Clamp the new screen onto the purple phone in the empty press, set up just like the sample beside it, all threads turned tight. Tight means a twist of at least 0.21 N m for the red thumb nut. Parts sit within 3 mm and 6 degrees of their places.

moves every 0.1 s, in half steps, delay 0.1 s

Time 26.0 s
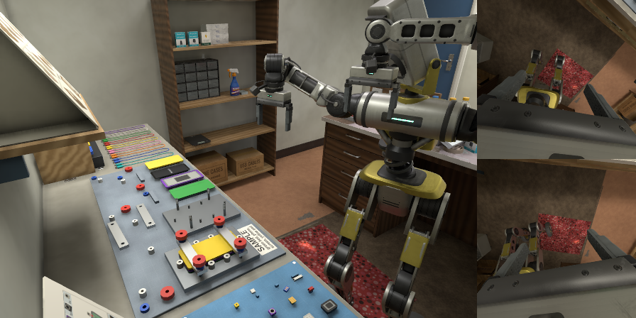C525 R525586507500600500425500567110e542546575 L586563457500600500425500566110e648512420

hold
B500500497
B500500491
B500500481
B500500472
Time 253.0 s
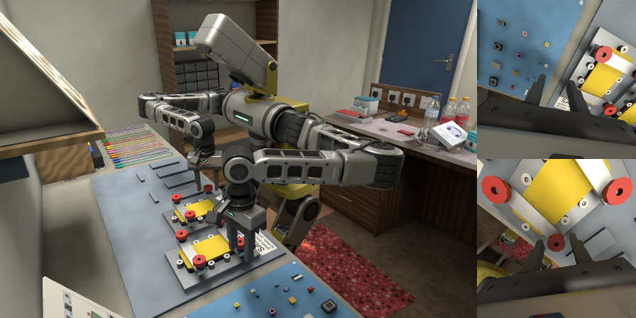C525 R467627470500600500400500500047e415566519 L494617381500600500433500574041e565569388

hold
hold
R500500500500510500500
R500500500500550500500
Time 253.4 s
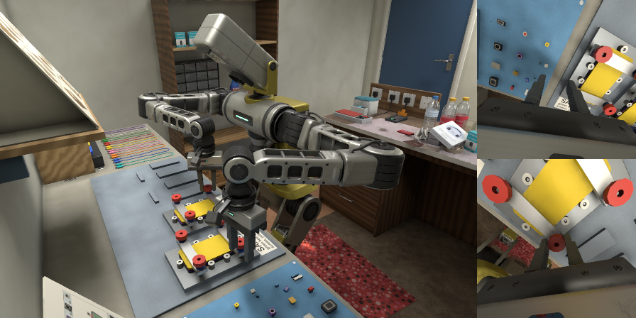C525 R467627470500600500400500501030e415567519 L494617381500600500433500574041e565569388

R500500500500592500490
R500500500500610500500e503486499
R500500500500614500500
R500500500500616500500
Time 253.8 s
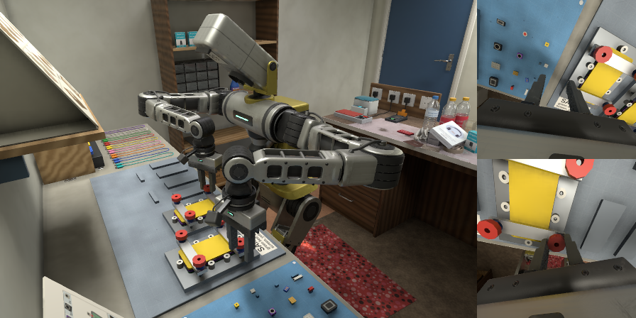C525 R467627470500600500416500554029e415565519 L494617381500600500433500574041e565569388

R500500500500616500500
R500500500500616500500
R500500500502616501500
R500500500502616501500
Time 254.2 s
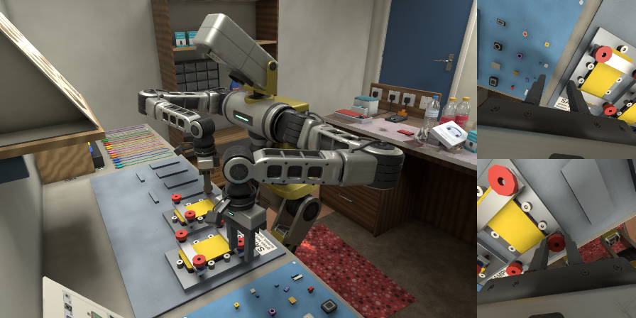C525 R467627470500600500498500600029e415563520 L494617381500600500433500574041e565569388

R500500500500616500500
R501500498500616500500e503484499
R501500498500616500500
R501500498500616500500
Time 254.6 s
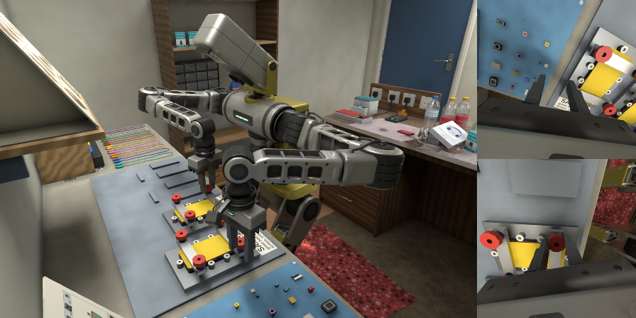C525 R467627470499600500575500566029e416561519 L494617381500600500433500574041e565569388

R501500498500616500500
R501500498500616500500
R499500497500616500500
R500500500500618500490e504482500
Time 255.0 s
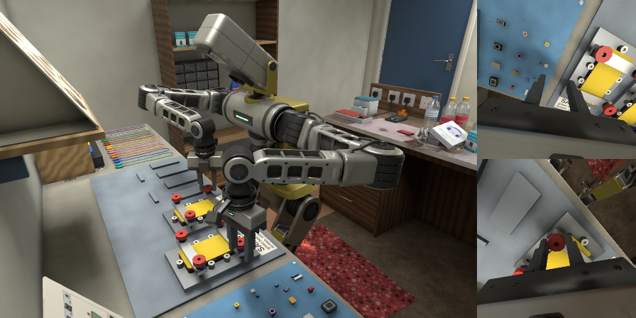C525 R467627470500600500599500485032e416559519 L494617381500600500433500574041e565569388

R500500500500618500490
R500500500500616500490
R502500501500610500490
R502500501500570500490
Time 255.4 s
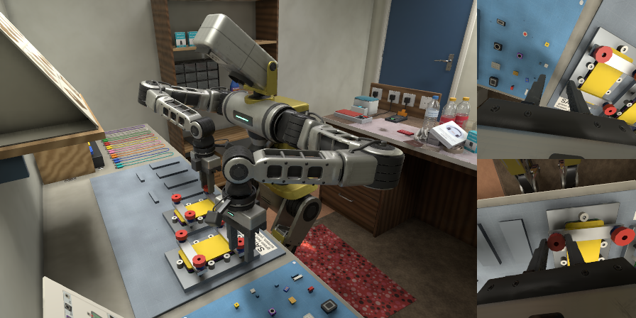C525 R467627470500600500553500415032e417556519 L494617381500600500433500574041e565569388

R500500500
R498500499500504500500
hold
R498500499500500500490
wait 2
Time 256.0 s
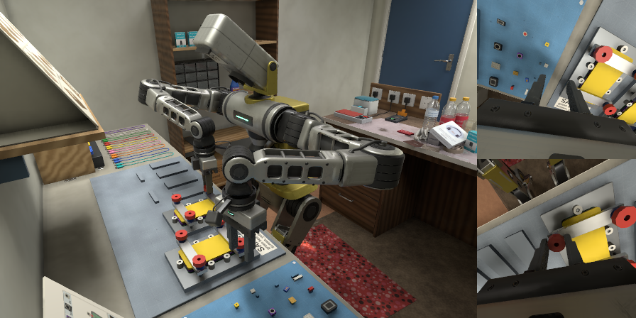C525 R467627470500600500534500406029e417555519 L494617381500600500433500574041e565569388

R498500499500546500500
R498500499500584500500
R500500500499564502500
R503500499500526500490
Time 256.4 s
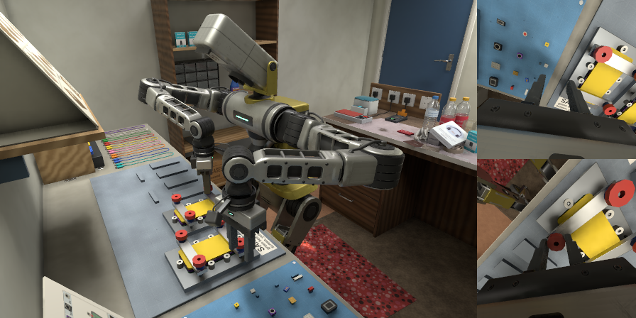C525 R466627470500600500498500400032e417554519 L494617381500600500433500574041e565569388

R503500499500506500490
R501500498500502500490
hold
hold
hold
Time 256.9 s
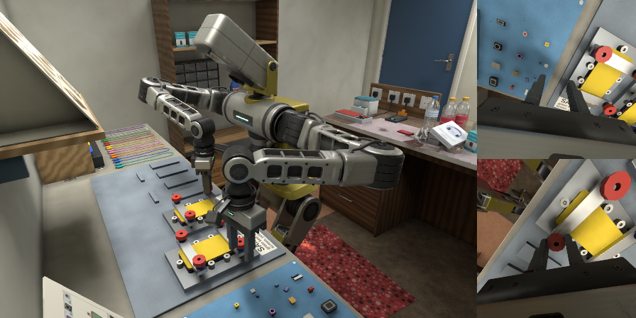C525 R467627470500600500493500400031e418553519 L494617381500600500433500574041e565569388

R501500498500500500516
hold
hold
hold
R501494503501476498500
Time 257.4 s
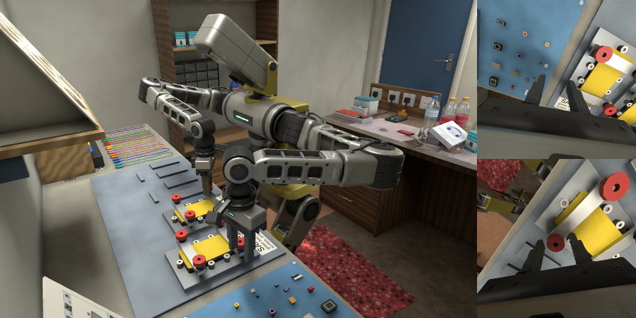C525 R467627470499600500493500400047e418553519 L494617381500600500433500574041e565569388

R501482503501430498500
R499472495500400500500
R496468486500390500500
R494474471500388500500e504504489
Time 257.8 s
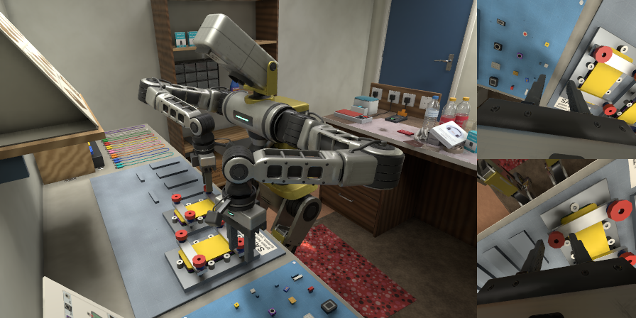C525 R467623469500600500537500407047e417554520 L494617381500600500433500574041e565569388

R487488451500388500500e509512475
R482498434500388500500e513522466
R481502429500388500500e515526462
R481500429498390499500e521520459
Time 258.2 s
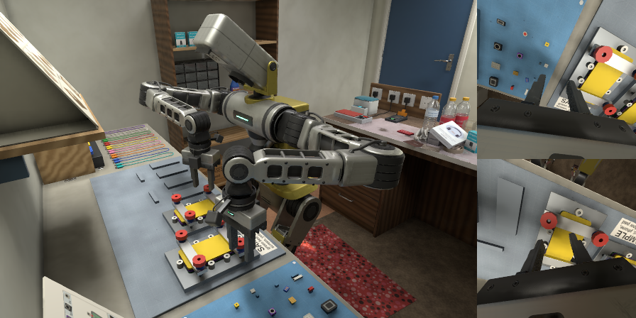C525 R464620459500600501594500466047e419557515 L494617381500600500433500574041e565569388

R484500431497390501500e522520462
R484500435497388501500
R484500443498388499500
R486500448500388500500
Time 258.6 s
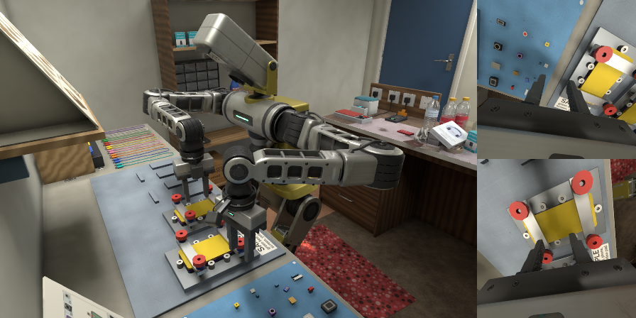C525 R460620444500600500588500548047e424562506 L494617381500600500433500574041e565568388

R488500452499388502500
R491506460497388501500
R492514470498388499500
R494520483500388500500
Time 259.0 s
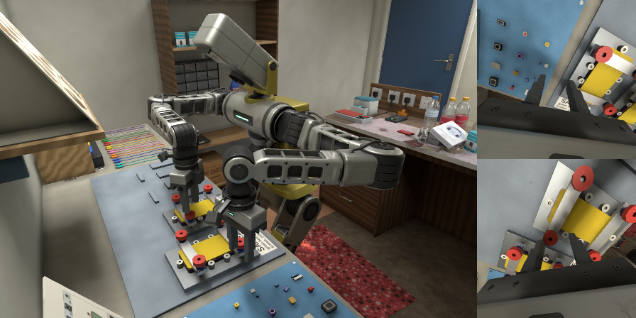C525 R458621434500600500522500597047e429565500 L494617381500600500433500574041e565568388

R497524494500388500500
R501524498500390500500
R500520500498390499500
R500514500498414499500
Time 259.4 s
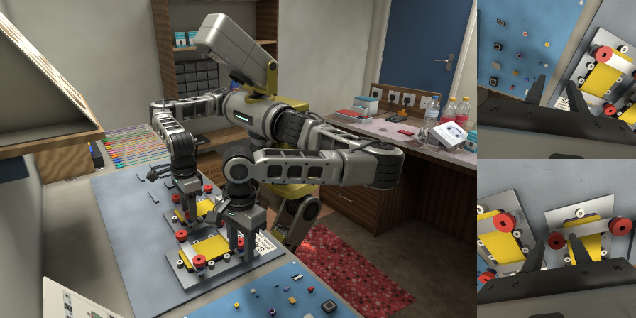C525 R457625431500600501442500581047e430569498 L494617381500600500433500574041e565568388

R500506500499460502500
R500502500499492502476
R500500500500500500500
hold
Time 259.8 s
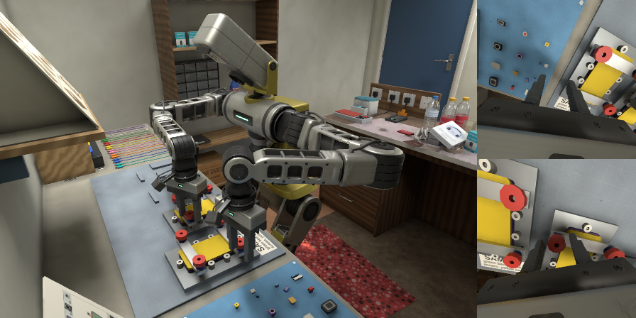C525 R457627431500600500415500553042e430570498 L494617381500600500433500574041e565568388

hold
R500500500500526500500
R500500500500572500500
R500500500500604500500
